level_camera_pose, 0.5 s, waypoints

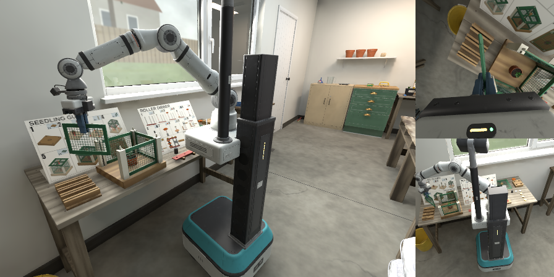R -481 229 711, -1 100 0, 7 1 100, 4. Base. Camera 1209, 0 35 94, 100 0 0
R380557428499600500507501600004 B500500500

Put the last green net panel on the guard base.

R390548445500600499558501582000
